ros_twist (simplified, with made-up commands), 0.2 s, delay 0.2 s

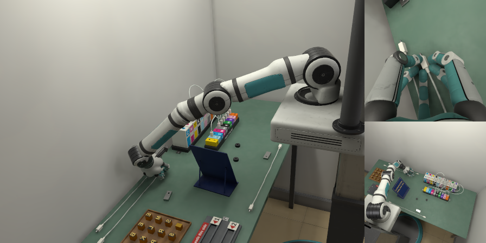R 706 100 813, 9 -63 -77, -10 77 -63, 16, tips 0 -22 147, 21 -7 147, 14 6 142, -10 6 142, -21 -7 147. Base. Camera -81 1170 1775, 45 -76 -48, -88 -46 -10

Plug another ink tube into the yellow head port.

twist: {linear: {x: 0.000, y: 0.000, z: 0.000}, angular: {x: 0.00, y: 0.00, z: 0.00}}
gripper: {position: 0.017}
thumb: {thumb_x: 0.000, thumb_y: 0.003, thumb_z: 0.000}
index: {index_x: -0.007, index_y: 0.002, index_z: 0.000}
middle: {middle_x: -0.007, middle_y: -0.015, middle_z: -0.003}
ring: {ring_x: 0.013, ring_y: -0.015, ring_z: -0.002}
little: {little_x: 0.008, little_y: 0.002, little_z: 0.000}
cmd_vel: {linear: {x: 0.000, y: 0.000}, angular: {z: 0.00}}
